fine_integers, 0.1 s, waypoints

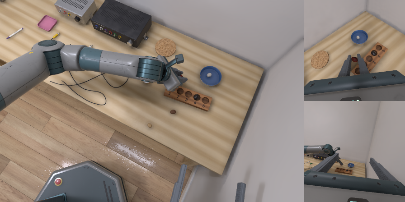R 615 22 343, 56 82 -8, 83 -56 -3, 128. L 714 405 68, 57 12 -81, 20 -98 0, 24. Camera 486 75 883, 9 31 -95, 96 -30 -1
61509,2244,34285,-17145,-8795,-15616,12800,71424,40464,6840,-29181,-2985,-9398,2420

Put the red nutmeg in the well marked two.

61538,2347,34286,-17133,-8796,-15627,12800,70112,36784,6367,-29201,-2972,-9256,2066
